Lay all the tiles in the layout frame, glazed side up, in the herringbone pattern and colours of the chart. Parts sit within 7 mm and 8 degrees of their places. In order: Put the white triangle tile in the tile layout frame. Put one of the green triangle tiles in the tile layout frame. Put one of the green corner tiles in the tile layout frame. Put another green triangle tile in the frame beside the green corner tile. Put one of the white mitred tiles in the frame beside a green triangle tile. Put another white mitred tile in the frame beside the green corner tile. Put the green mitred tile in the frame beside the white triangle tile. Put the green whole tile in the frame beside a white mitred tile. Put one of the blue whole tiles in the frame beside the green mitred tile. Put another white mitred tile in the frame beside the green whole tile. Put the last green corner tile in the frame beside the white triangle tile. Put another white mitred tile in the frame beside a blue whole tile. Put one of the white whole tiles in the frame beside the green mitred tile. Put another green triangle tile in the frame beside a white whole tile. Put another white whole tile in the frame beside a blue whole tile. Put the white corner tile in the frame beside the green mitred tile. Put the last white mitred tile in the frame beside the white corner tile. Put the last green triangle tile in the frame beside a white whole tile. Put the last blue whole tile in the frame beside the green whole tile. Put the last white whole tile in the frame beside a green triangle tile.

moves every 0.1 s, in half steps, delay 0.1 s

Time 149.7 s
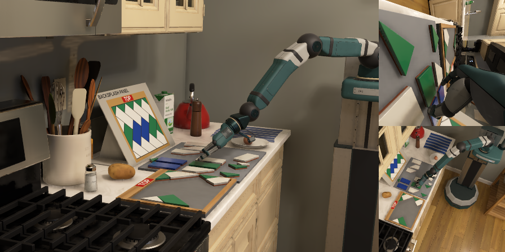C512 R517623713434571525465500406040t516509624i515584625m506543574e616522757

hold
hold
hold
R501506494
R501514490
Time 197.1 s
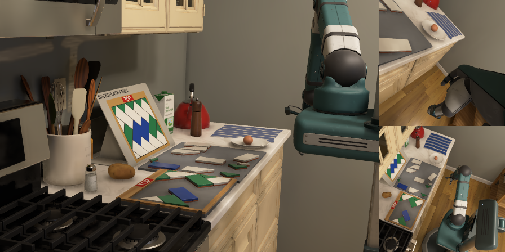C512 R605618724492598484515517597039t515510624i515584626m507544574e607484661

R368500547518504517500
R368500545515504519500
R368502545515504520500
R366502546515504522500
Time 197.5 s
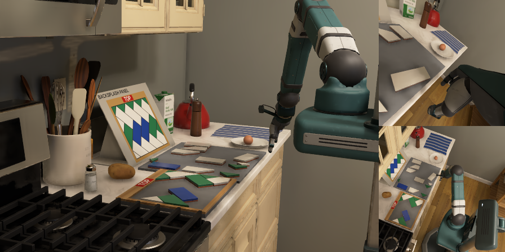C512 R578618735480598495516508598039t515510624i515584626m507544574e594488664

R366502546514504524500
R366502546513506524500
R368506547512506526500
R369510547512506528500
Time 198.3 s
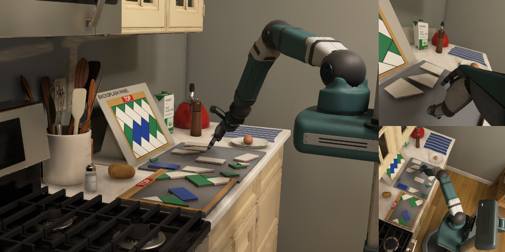C512 R523622755447584512523500597039t515510624i515584626m507544574e570510667

R436514525504504517500
R468508513
R491504505501502504500
hold
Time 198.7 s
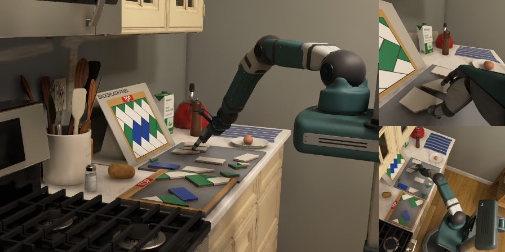C512 R511624760440579515525500597039t515510624i515584626m507544574e565522667

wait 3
R500500500
hold
hold
R483506491500494498500
R464512482501490496500
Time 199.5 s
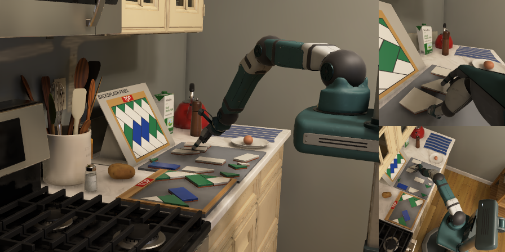C512 R511624760440578516525500597039t515510624i515584626m507544574e565523667

R454516485500492500500
R454518495501498506500
R460520500503500509500
R469516503503500507500
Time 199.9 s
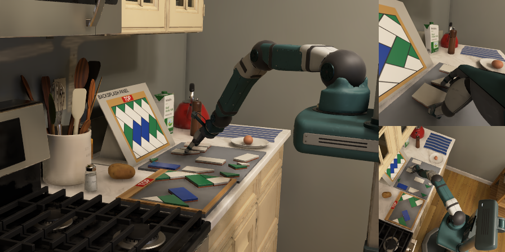C512 R503627757439578513521500598039t515510624i515584626m507544574e561528665

R483512504
R494508501
hold
hold
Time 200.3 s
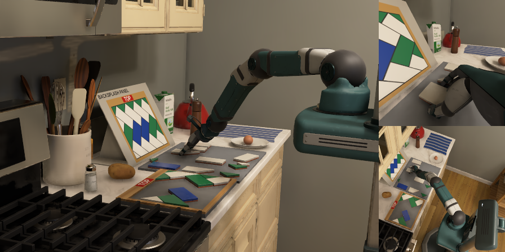C512 R499630758436576514521499598039t516510624i515584626m507544574e560533665

Rt499505500i500496500
R500504500500500500500
Ri500496500
Rt499504500i500495500
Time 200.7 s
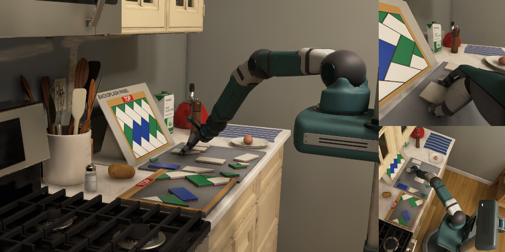C512 R498630758436576514521500598036t516512625i515581626m507544574e560533664

hold
Rt499504500i500499500
Rt499502500i500498500
R502502500t499506499i500494499m500500499
Rt499509499i500489499m500500497
Rt500510499
R502498500t500511499i501488499m500500497
R502488500t500512498i501488498m500500497
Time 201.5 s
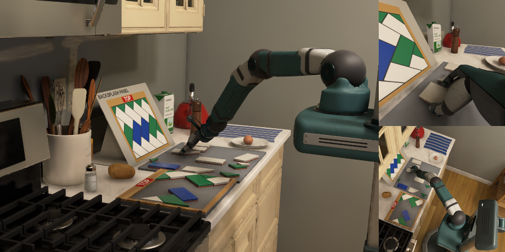C512 R498630758436576514521499598032t516514624i515578626m507544571e560533665

R500474500m500500497
R500464500t500512499m500500497
R500468500
Rm500500497
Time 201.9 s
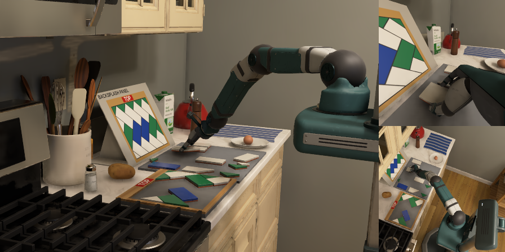C512 R499626758436576514521499598031t515515624i515577625m507544568e560529665

hold
Rm500500497
hold
R500490490
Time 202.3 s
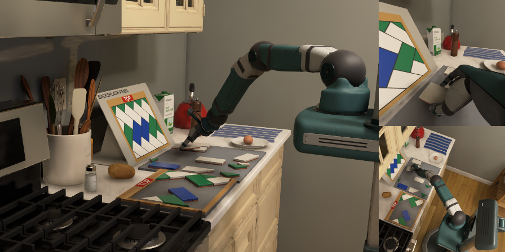C512 R499624758436576514521499598031t515514625i515577625m507544564e560527665

R504478474500498498500t501512499m500501499
R510466449499494494500
R516464420500488490500
R520470394500484486500
